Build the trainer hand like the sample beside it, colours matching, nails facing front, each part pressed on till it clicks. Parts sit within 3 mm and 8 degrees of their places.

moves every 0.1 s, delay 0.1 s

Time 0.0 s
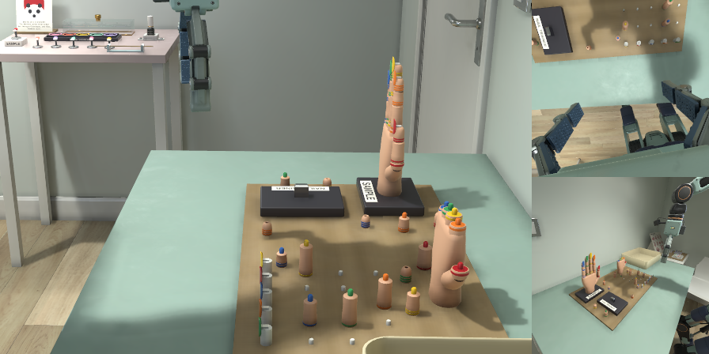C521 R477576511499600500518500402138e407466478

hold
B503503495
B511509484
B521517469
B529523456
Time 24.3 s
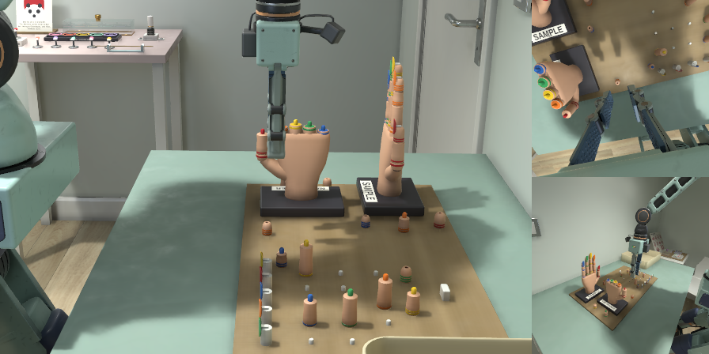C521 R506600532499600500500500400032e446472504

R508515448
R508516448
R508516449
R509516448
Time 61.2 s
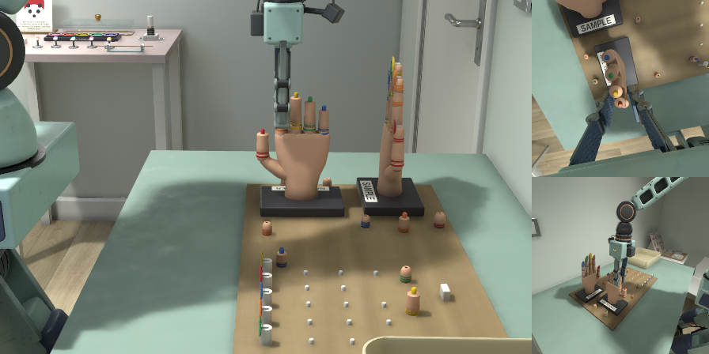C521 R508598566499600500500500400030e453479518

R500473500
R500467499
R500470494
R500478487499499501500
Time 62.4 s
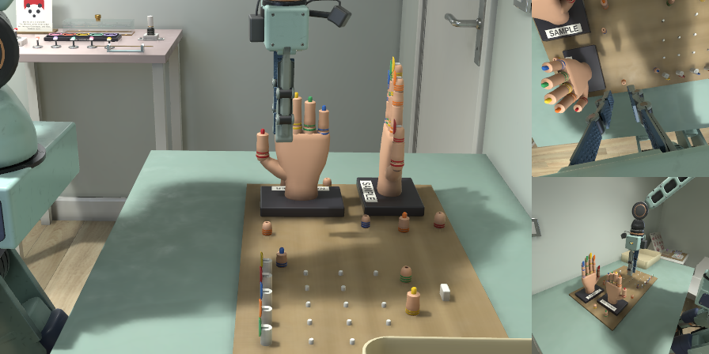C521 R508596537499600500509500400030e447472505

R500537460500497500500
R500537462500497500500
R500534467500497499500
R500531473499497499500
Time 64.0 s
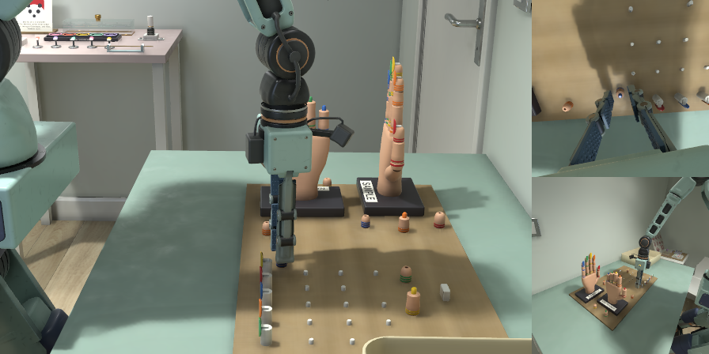C521 R507630511499600500517500402030e467484500

R500505500
R500503500
hold
hold
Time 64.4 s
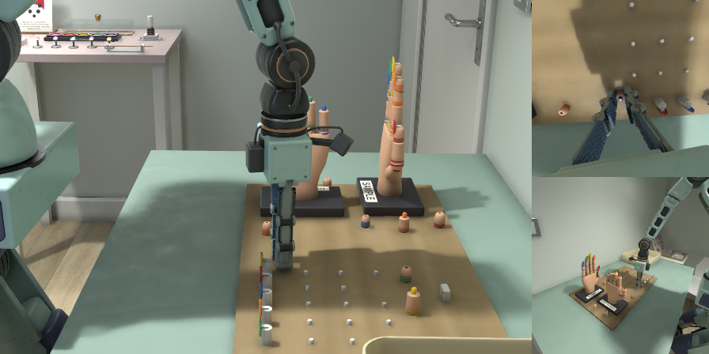C521 R507634511499600500517500402015e469485500

R500493501
R500484502
R502474507500501500500
R504468514
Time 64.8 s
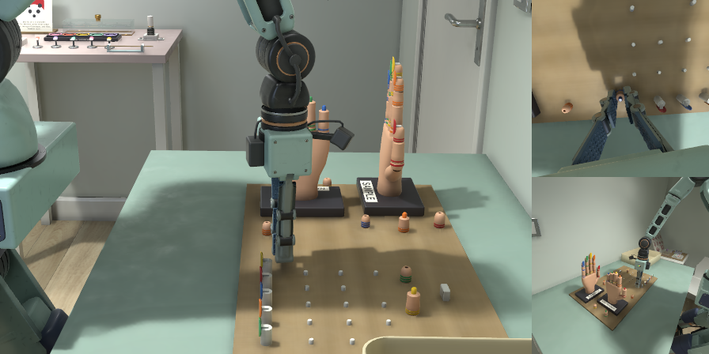C521 R507630511499600500517500402015e467483500

R507463523499502500500
R509461530500503500500
R510462534500503500500
R511464535500503501500
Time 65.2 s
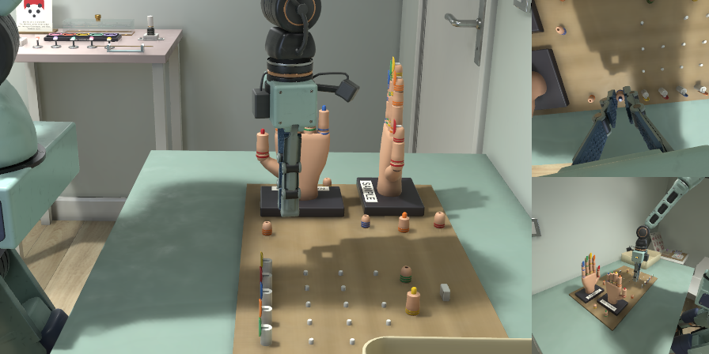C521 R509617518499600499515499401015e457477502

R512466537500503500500
R513467539500503500500
R513468540500504500500
R513470540501504500500
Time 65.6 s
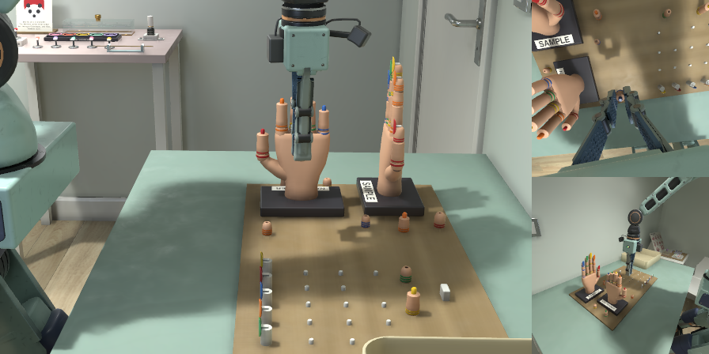C521 R515601534499600499510499401015e453475507

R513471540501504500500
R513472540500503500500
R512475538500503500500
R511480534501503500500
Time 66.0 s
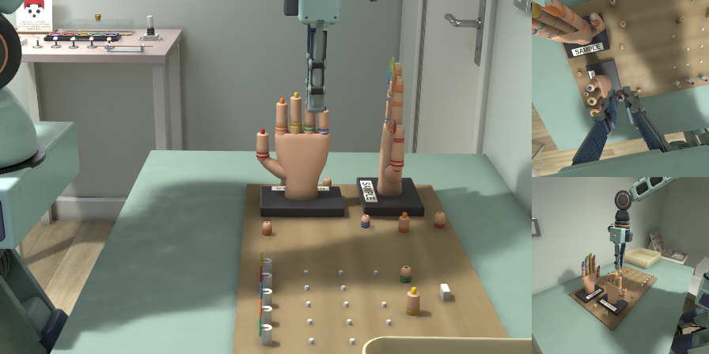C521 R521587552499600499504499400015e454478513

R508487525501502500500
R505493517
R503497509500501499500
hold
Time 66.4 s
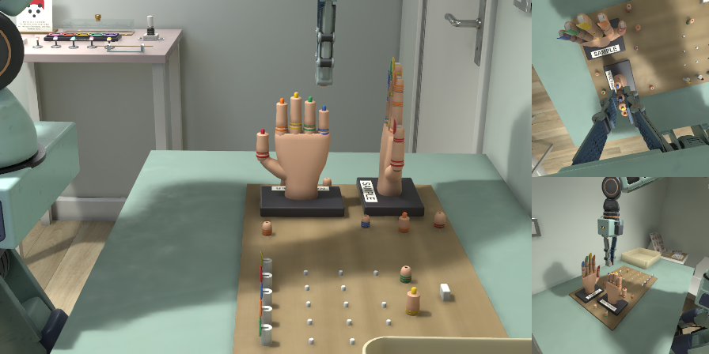C521 R525580565499600499501499400015e458481518

hold
hold
R500507500
R501515500
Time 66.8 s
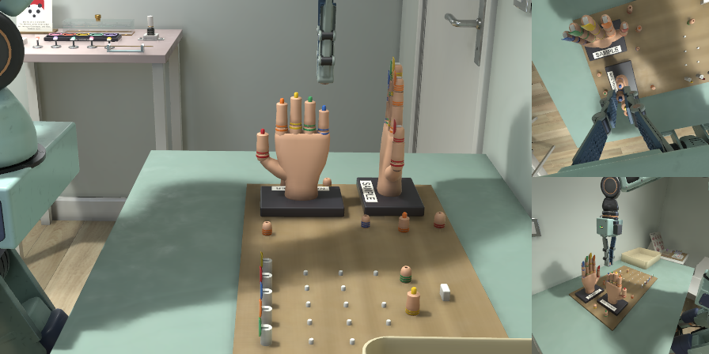C521 R525579566500600499500499400015e457481518

R501518500
R500516500
R500513500
R500509500
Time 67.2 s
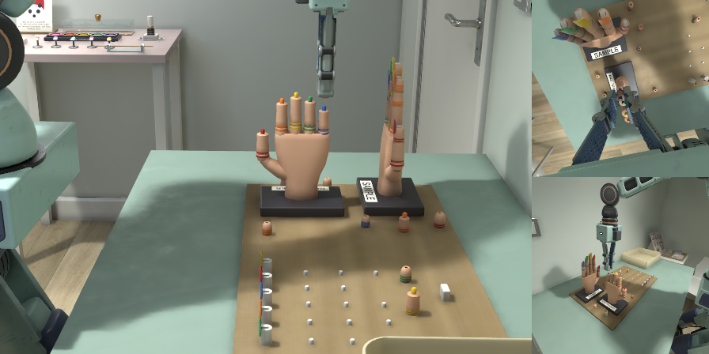C521 R526585566499600499500499400015e459483519

R500507500
R500507500
R500508500
R500512500
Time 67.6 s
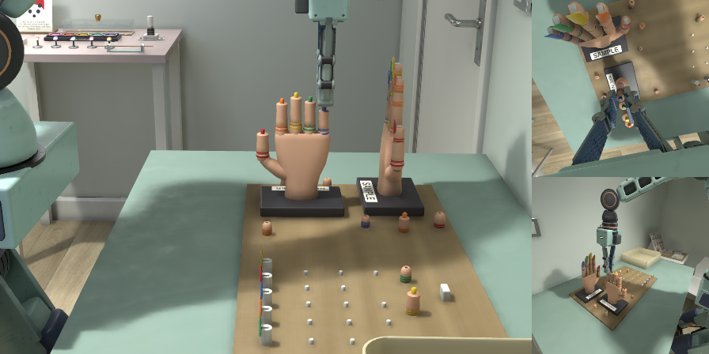C521 R526589566500600499500499400015e460484520

R500517500
R500520500
R501518500
R500515500
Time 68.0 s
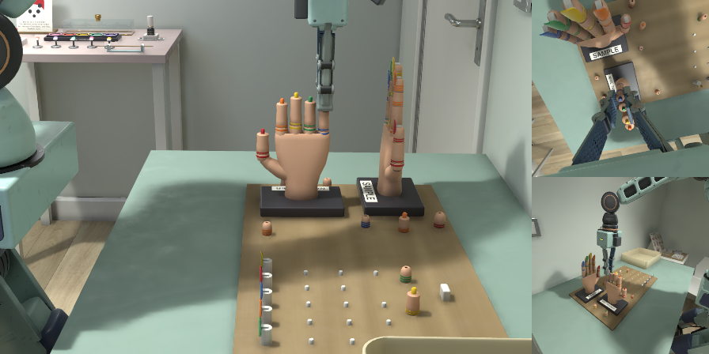C521 R525591566500600499500499400015e461484520

R500512500
R500507500
R501504500
R501502500500500501500
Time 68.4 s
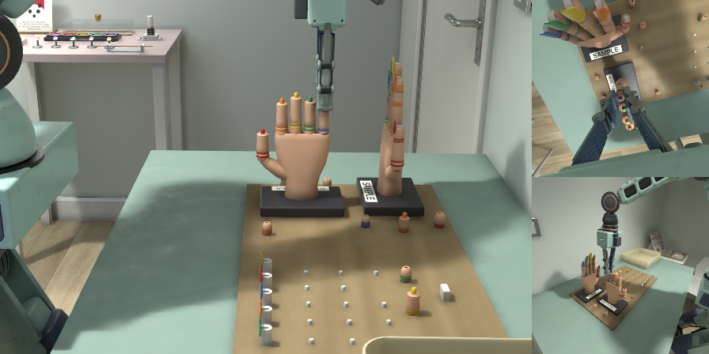C521 R525591566500600499500499400014e461484520

R500501500
R500501500
hold
hold
R500501500500500500512
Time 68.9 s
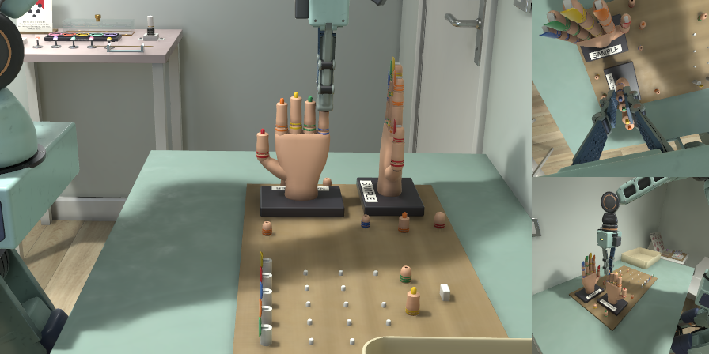C521 R525591566500600499500499400015e461484520

hold
hold
hold
R500496500
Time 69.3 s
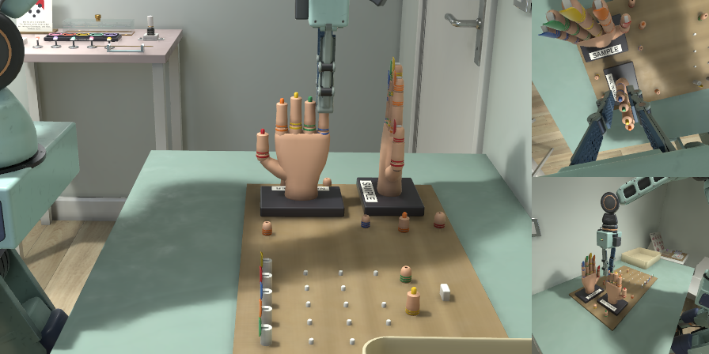C521 R525591566500600499500499400027e461484520

R500488500
R500478500500500501500
R500468501
R501466503500503500500
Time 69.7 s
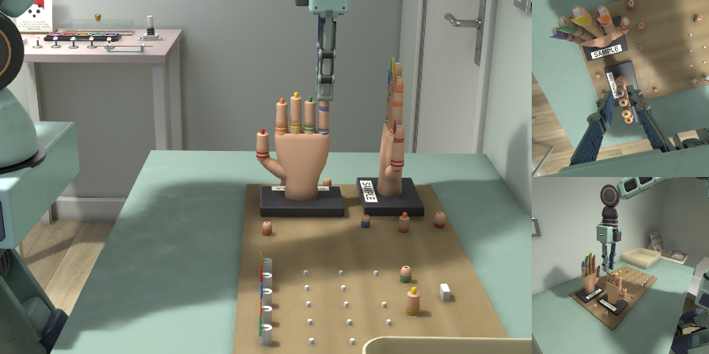C521 R525584566499600499500499400027e460483519

R500472506500507500500
R500484510500511500503
R500496514500515500500
R499506515500517500500
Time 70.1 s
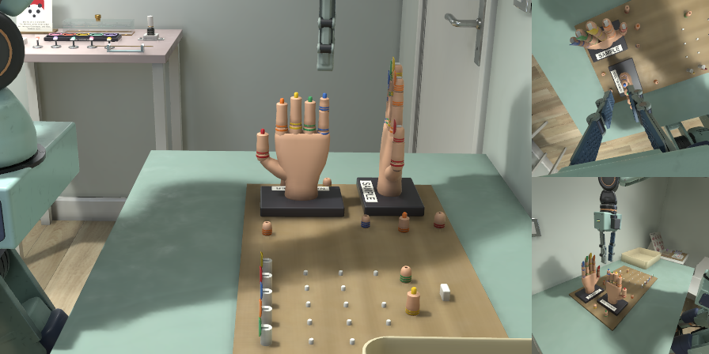C521 R526574568499600500490500401028e457481519

R498514515499518500500
R497519515500519500500
R496523514500519500500
R495526512500518500500
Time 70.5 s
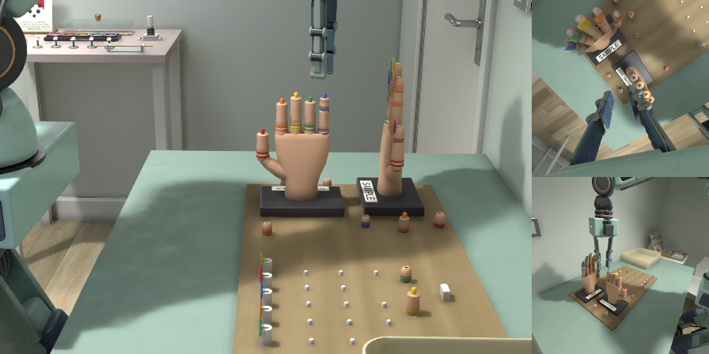C521 R525581576499600499460499408030e458484525

R494527511500518500500
R492528510500518500500
R491530510501518499500
R490532509500519499500
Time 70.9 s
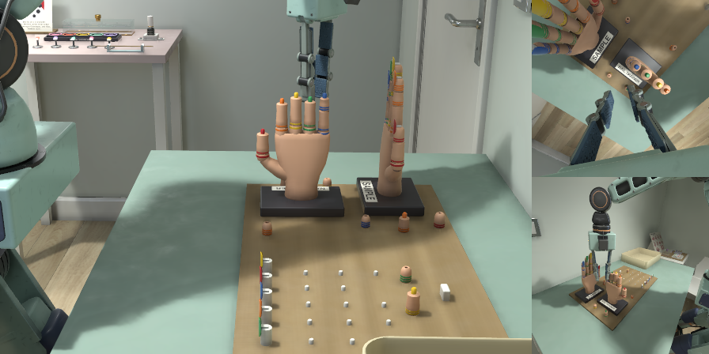C521 R522593581499600499436499423030e459488530

R488532507500519500500
R487534506500518500500
R486535505500518500500
R486534505500517500500
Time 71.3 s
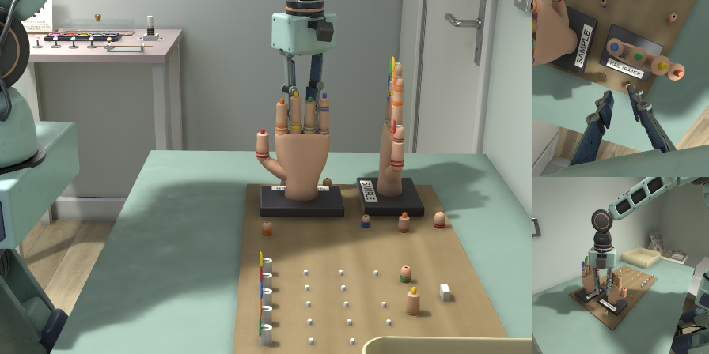C521 R517608584499600499417499444030e459491536

R486533504500516500500
R489528503500513499500
R492521501501509499500
R495512501501505500500
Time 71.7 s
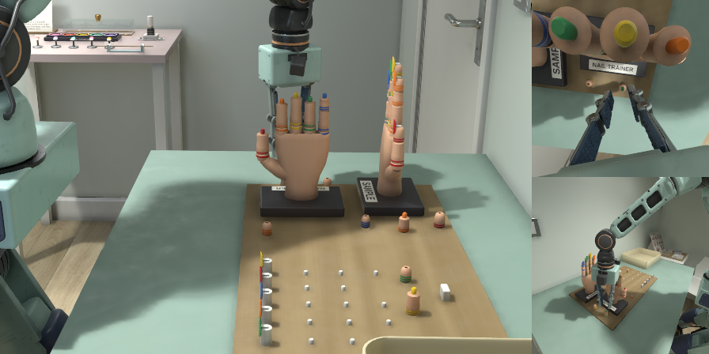C521 R511621585500600499407499463030e458496542

R498505500
hold
R500500500
hold
R500506500
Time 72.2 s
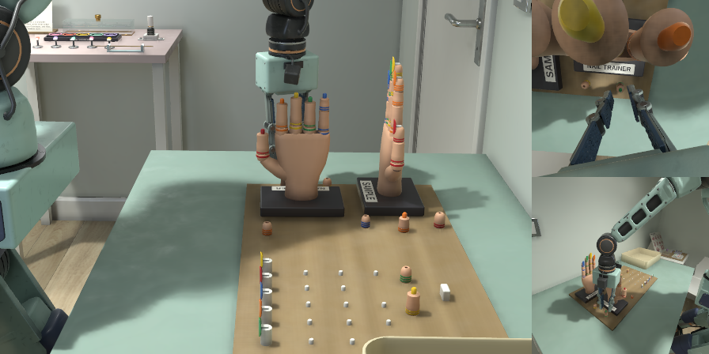C521 R510623585499600500406499466030e458497543

R500515500
R500521500
R500519500
R500514500
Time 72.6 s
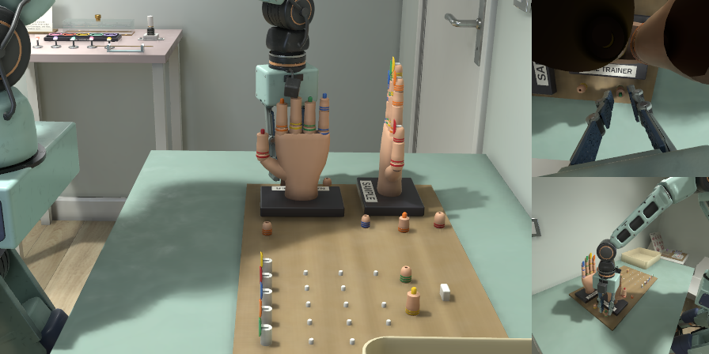C521 R510630585499600500406499466030e460499545

R500510500
R500507500500500500470
R500504500
hold
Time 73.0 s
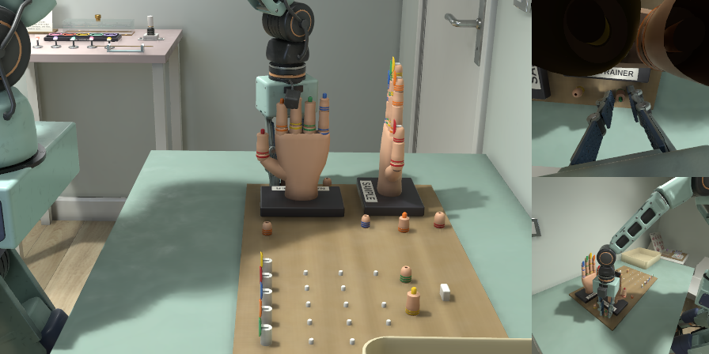C521 R510634585499600500406499466023e462502546

hold
hold
hold
hold
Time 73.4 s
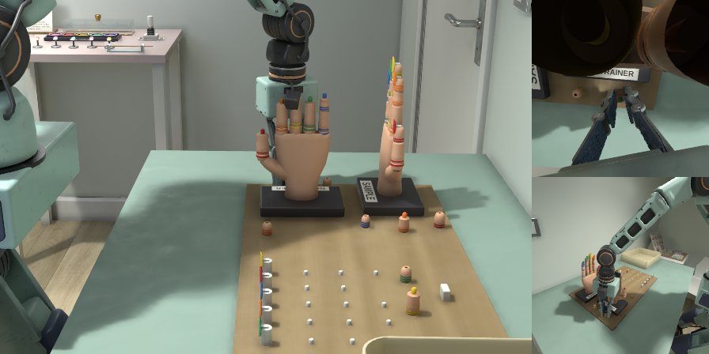C521 R510634585499600500406499466016e462502546

hold
R500493500
R500484499
R501473498500497500500
R503465498500494500500
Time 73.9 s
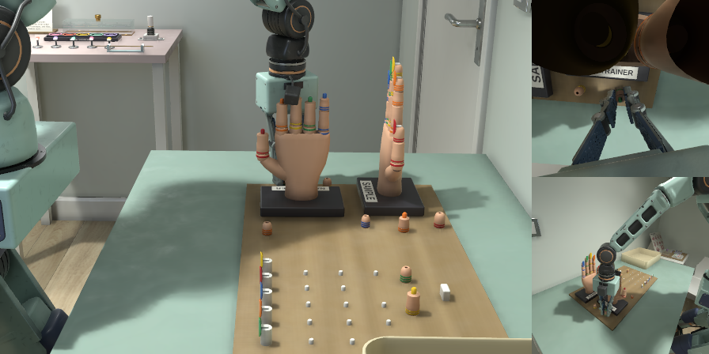C521 R510631585499600500406499466016e461500545

R505458496499491500500
R507454494499487500500
R507455493500484500500
R508458492500483500500
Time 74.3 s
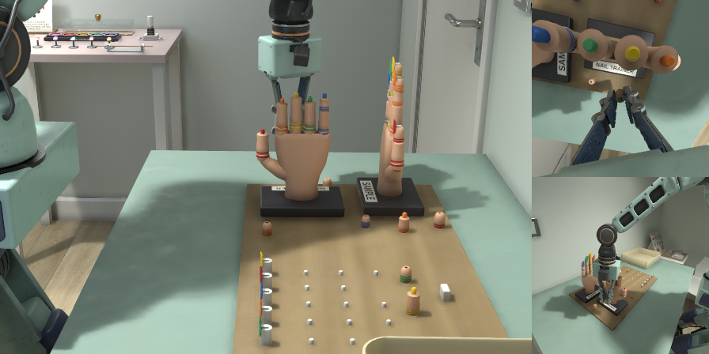C521 R512613583500600499412499453016e457492539

R508463491500482500500
R507466491500482501500
R506469491499483501500
R506472491499483500500
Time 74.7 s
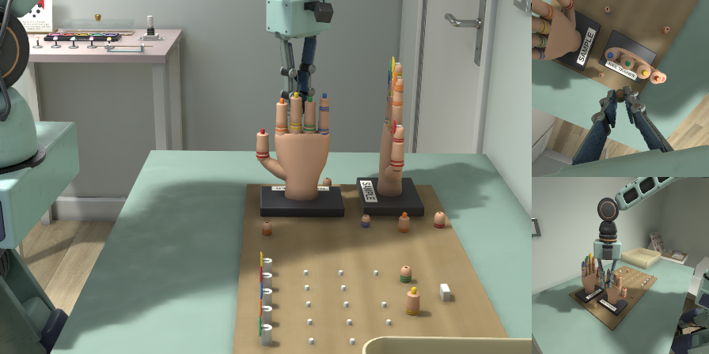C521 R516596580500600500427500431016e455485531

R506473491500483500500
R505475490500482500500
R504476490500482500500
R503478490500483500500
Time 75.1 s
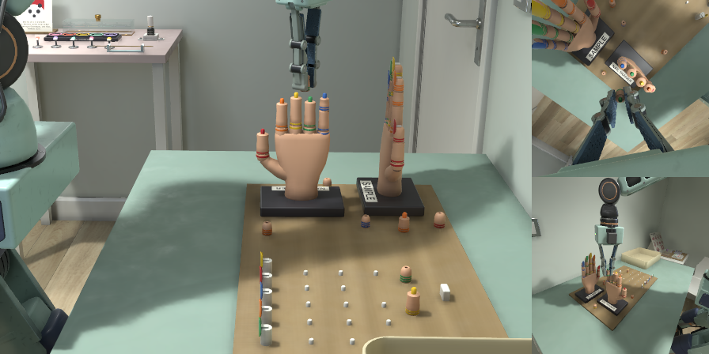C521 R518584576500600499448499415016e454482525

R503480490500483500500
R503483490500483500500
R503485489499483501500
R502488489499483501500
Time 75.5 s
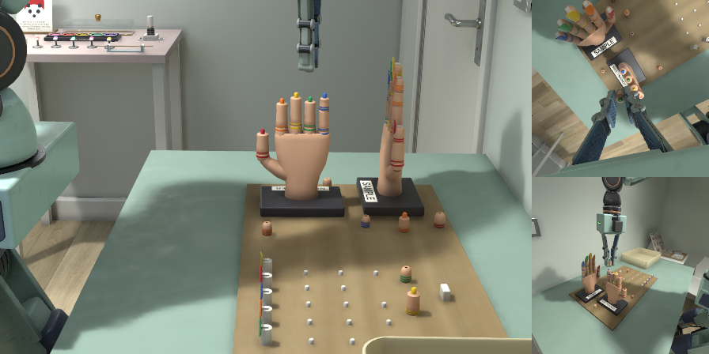C521 R519575571500600500472500404016e452479520

R501494490500485500500
R500500492500487500500
R500507494500491500500
R501512497500495500500
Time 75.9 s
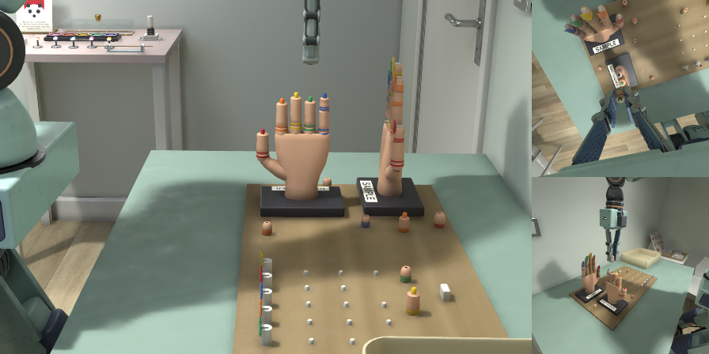C521 R520572567499600499493499400016e452478517

R500509499
hold
R500500500
hold
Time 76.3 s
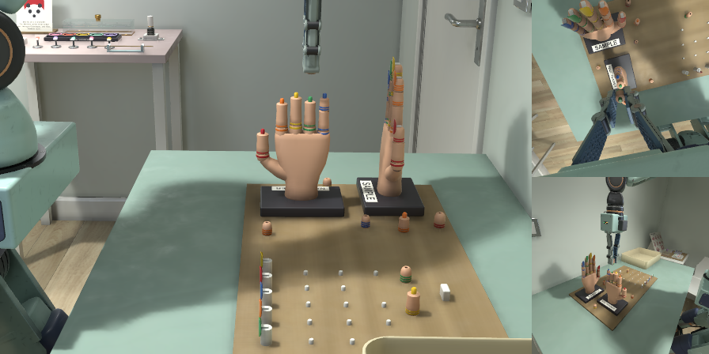C521 R520575566499600499500499400016e453478517

R500501500
R500508500
R499516500
R500519500
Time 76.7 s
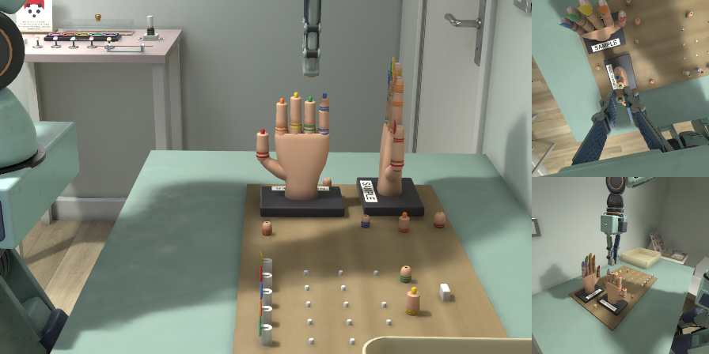C521 R520578566499600499500499400016e453478517

R500516500
R500512499
R500509500
R500507500
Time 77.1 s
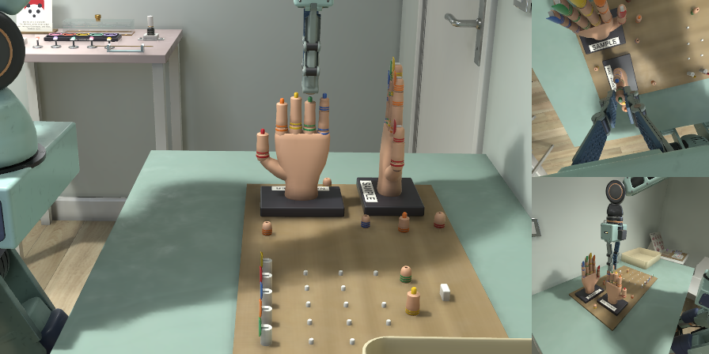C521 R520584566499600499500499400016e455480518

R500507500
R500508500
R500511500
R500516500
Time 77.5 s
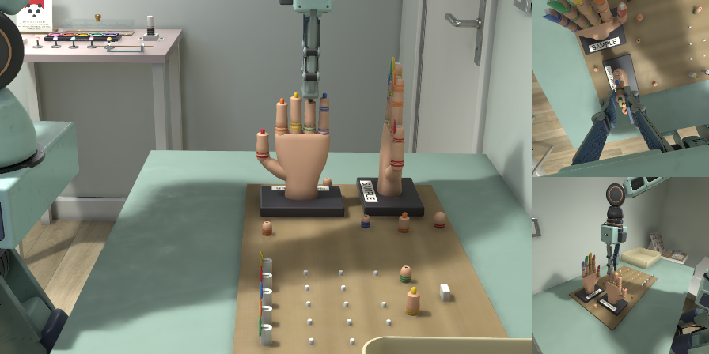C521 R519586566500600500500500400015e455480519

R500519500
R500516500
R500515500
R500512500
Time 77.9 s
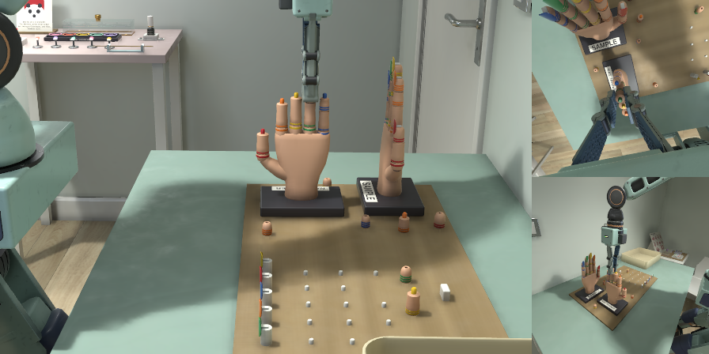C521 R519587566500600500500500400015e456480519

R500507500
R500504500
R500502500
R500501500
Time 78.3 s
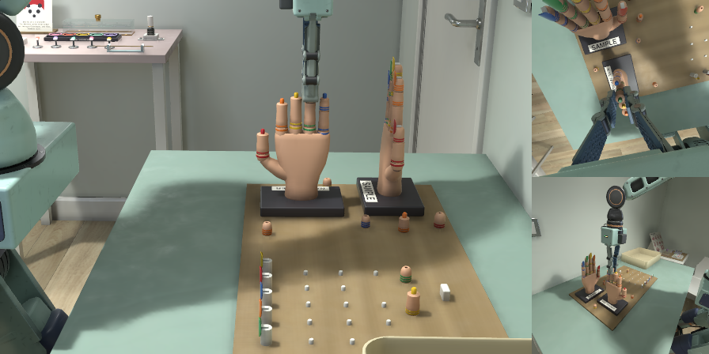C521 R519587566500600500500500400015e455480519

hold
hold
R500501500500500500512
hold
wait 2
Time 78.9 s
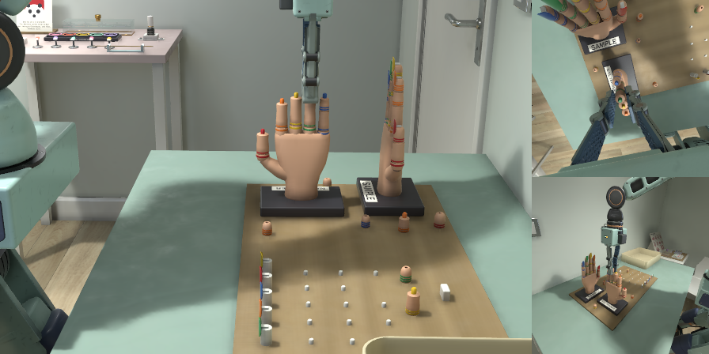C521 R519588566500600500500500400026e455480519

R500496500
R500489500500500501500
R500481500
R500475500
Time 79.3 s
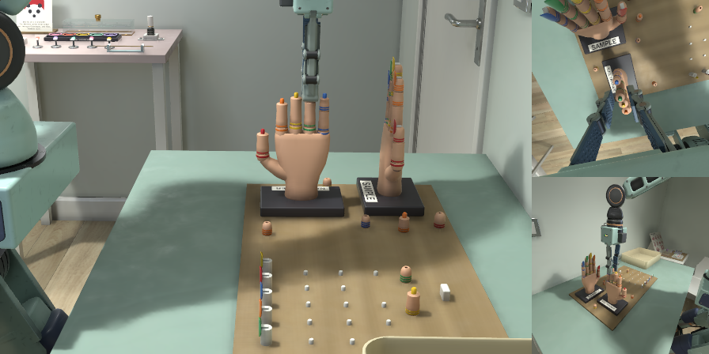C521 R519585566499600500500500400028e455480518

R502476495500500500503
R505484486
R509495475
R512505465
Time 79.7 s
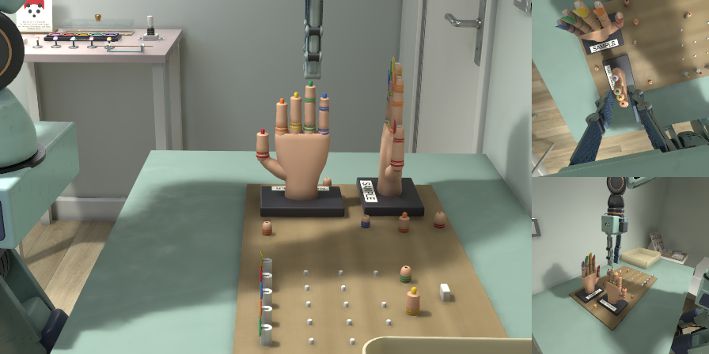C521 R520576563499600500500500400031e453478516

R514513459
R516518456
R515521455
R515522455
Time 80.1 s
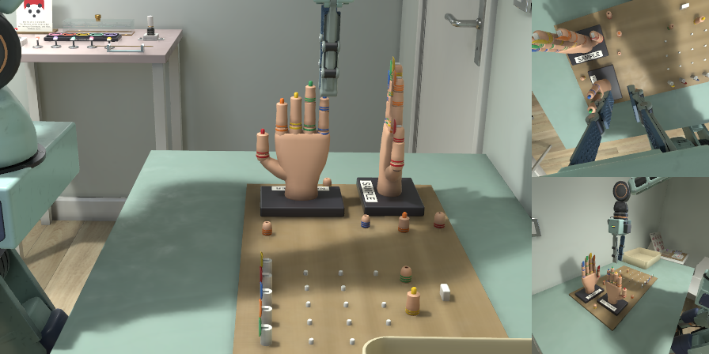C521 R526581546499600500500500400031e454477510

R515522457
R515523457
R515524457
R515524457
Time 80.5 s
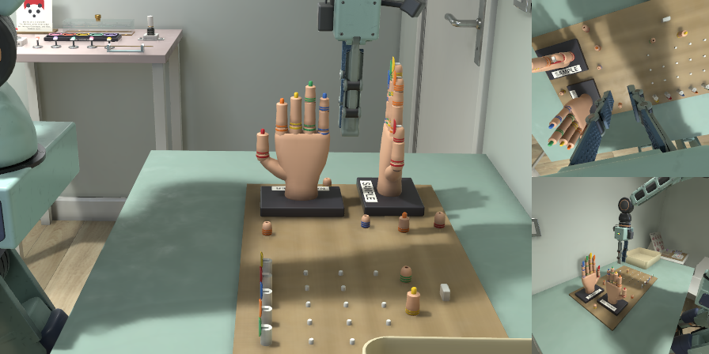C521 R532590527498600500500500400031e459479504

R514524458
R514525458
R515525458
R515525458
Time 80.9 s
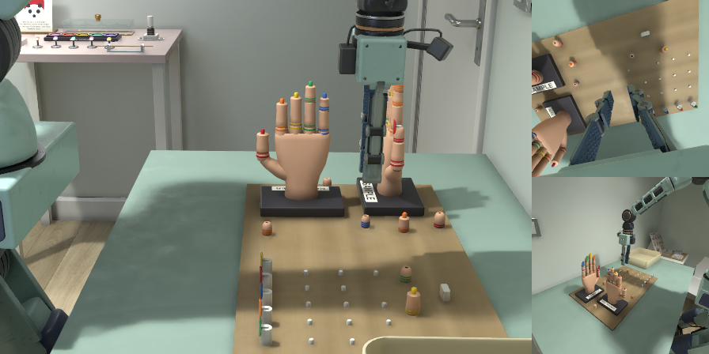C521 R538601508498600500500500400031e467483498

R514526458
R514527459
R513526462
R512523467
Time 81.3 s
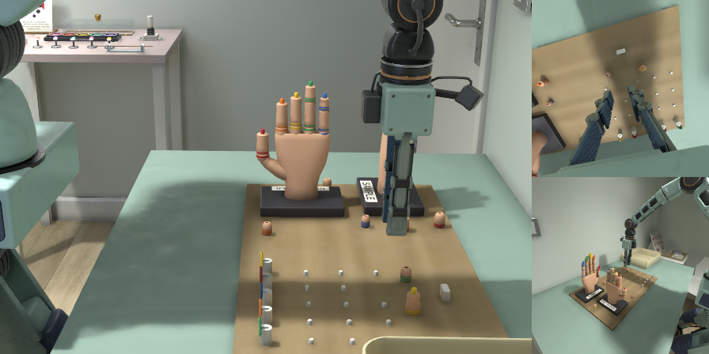C521 R544611492498600500500500400031e475490491

R509519473
R507514481
R504509490
R501504496499500499500
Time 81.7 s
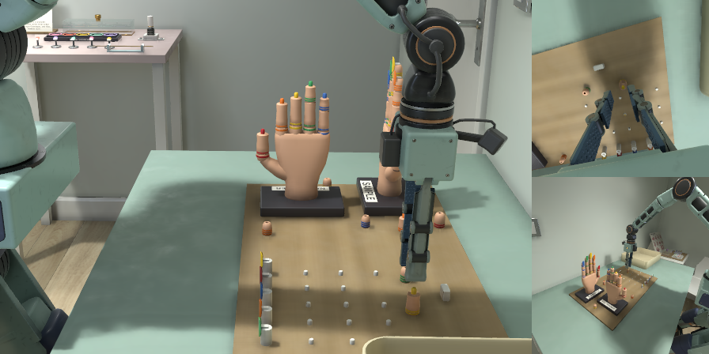C521 R549621478498600500500500400031e481497485

hold
hold
hold
R500512501
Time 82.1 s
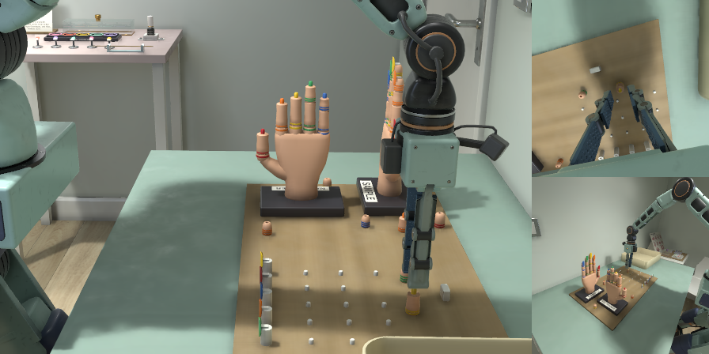C521 R549622477499600500500500400031e481497485

R500523501
R500524500
R501517500
R500512500
